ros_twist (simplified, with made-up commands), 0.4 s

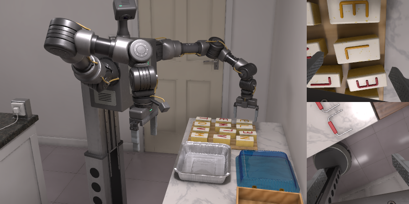R 412 -480 420, 0 0 -100, 0 -100 0, 110. L 526 528 113, -1 0 -100, 100 -6 -1, 110. Base. Camera 910 -1368 932, -43 83 -35, 89 45 -3

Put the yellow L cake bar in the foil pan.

right_twist: {linear: {x: 0.000, y: 0.000, z: 0.000}, angular: {x: 0.00, y: 0.00, z: 0.00}}
right_gripper: {position: 0.110}
left_twist: {linear: {x: 0.003, y: 0.066, z: -0.056}, angular: {x: -0.01, y: -0.02, z: 0.78}}
left_gripper: {position: 0.110}
cmd_vel: {linear: {x: 0.000, y: 0.000}, angular: {z: 0.000}}
